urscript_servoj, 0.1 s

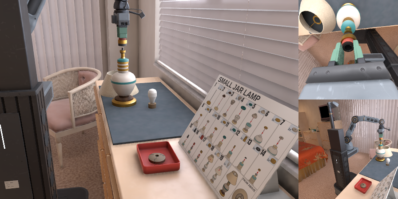R joints 68 21 84 0 75 -167, 240 -446 364, 1 1 -100, -99 -15 -1, 27. Torso joints 512. Base. Camera -1107 -350 498, 93 -16 -33, -17 -99 0
servoj([1.1903, 0.3710, 1.4687, 0.0074, 1.3045, -2.9147])
rq_move(181)
set_torso([0.512])
set_base([0.000, 0.000, 0.0000])

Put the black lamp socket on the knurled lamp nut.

servoj([1.1902, 0.3719, 1.4736, 0.0070, 1.2982, -2.9138])
rq_move(203)
